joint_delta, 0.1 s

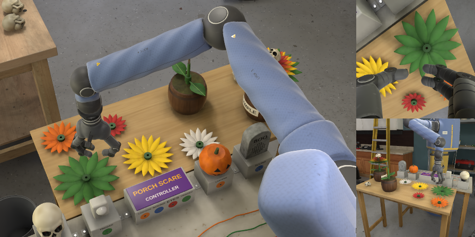R joints 95 41 -119 84 -65 5 112, 843 -364 92, 0 -1 -100, 93 37 0, 29, tips 0 -27 159, 15 24 160, -15 24 160. Torso joints 828. Base. Camera 99 415 1499, 32 -57 -76, -86 -51 2

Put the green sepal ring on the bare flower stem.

R475469506484517490509497t500502500i500499500m500499500 T501 B500500500
